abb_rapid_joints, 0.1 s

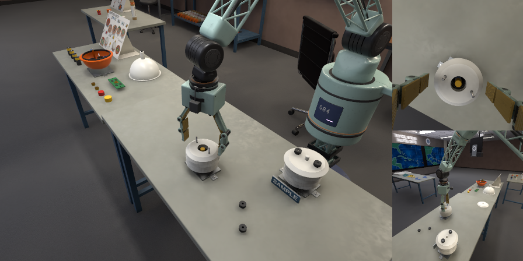R joints 6 45 96 -1 39 152, 848 -85 120, 0 -1 -100, -38 92 -1, 139. Torso joints 157. Camera 1277 478 729, -46 -64 -61, -81 58 -1
MoveAbsJ [5.8,44.8,96.1,-0.6,39.0,152.1], vmax, fine, tool0;
g_MoveTo 138.5;
Set_torso [157.1];

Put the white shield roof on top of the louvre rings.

MoveAbsJ [8.9,42.9,98.8,-0.2,38.3,148.0], vmax, fine, tool0;
g_MoveTo 162.5;
